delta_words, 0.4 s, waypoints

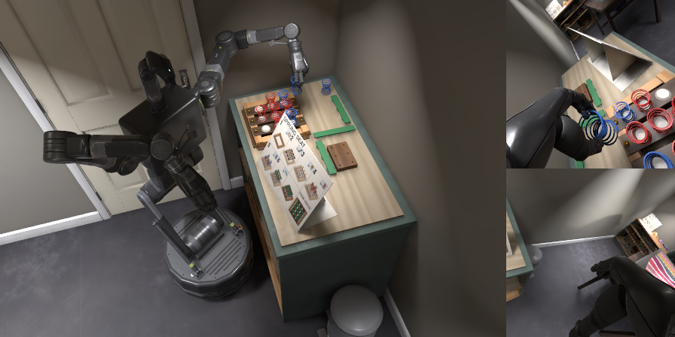R -258 1143 784, 0 100 0, 75 0 -66, 96, tips 15 -12 123, 21 106 124, 4 106 125, -13 107 122, -28 104 102. L 98 1332 1545, 0 100 1, -24 -1 97, 39, tips 15 -20 124, 24 -74 125, 6 -75 125, -10 -43 56, -22 -42 51. Base. Camera 1607, -6 79 61, 100 8 0

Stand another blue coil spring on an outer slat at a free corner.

R right 0 L left 118 down 15 near 77 cw 29 tipleft 1 close 14t501487498i498507499m500507498r500501500l501500500 B500500500
